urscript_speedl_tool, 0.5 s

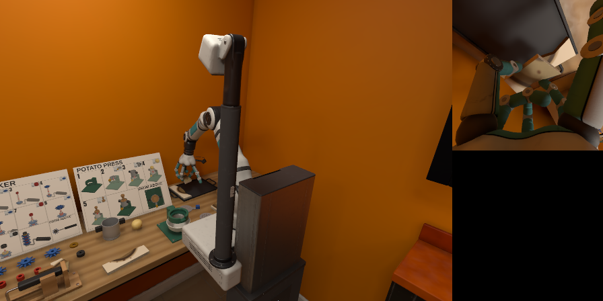R -214 675 1377, -13 99 -4, -77 -13 -62, 46, tips 0 -29 145, 112 -37 129, 17 26 148, -19 27 149, 20 6 93. Base. Camera 767, 2 34 94, 100 -5 0

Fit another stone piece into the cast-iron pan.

speedl(in_tool([-0.044, -0.008, 0.081, -0.09, 0.14, -0.35]), a=5)
rq_move(205)
set_thumb([0.000, 0.000, 0.000])
set_index([0.000, 0.000, 0.000])
set_middle([0.000, 0.000, 0.000])
set_ring([0.000, 0.000, 0.000])
set_little([0.000, 0.000, 0.000])
set_base([0.000, 0.000, 0.000])
